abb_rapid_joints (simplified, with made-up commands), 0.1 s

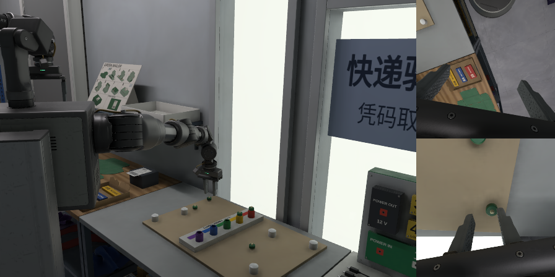R joints 76 37 -110 16 -66 22 119, 583 -620 64, 6 -5 -100, 67 74 0, 37. L joints 159 -5 -137 92 -28 66 -164, 457 28 540, 0 0 -100, 0 100 0, 110. Torso joints 806. Base. Camera -973 -303 737, 95 -19 -25, -19 -98 0
T_ROB_R: MoveAbsJ [76.2,37.1,-110.3,16.2,-65.7,21.7,119.5], v10, fine, tool0;
T_ROB_R: g_MoveTo 36.6;
T_ROB_L: MoveAbsJ [159.1,-4.8,-137.1,92.4,-28.0,66.5,-163.9], v10, fine, tool0;
T_ROB_L: g_MoveTo 110.0;
Set_torso [805.6];
Set_base [0.0,0.0,0.0];

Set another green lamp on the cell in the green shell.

T_ROB_R: MoveAbsJ [77.3,34.4,-129.0,17.5,-56.5,35.7,132.2], v800, fine, tool0;
T_ROB_L: MoveAbsJ [159.1,-4.8,-136.9,92.5,-28.0,66.4,-163.7], v20, fine, tool0;
Set_base [0.1,0.0,0.0];
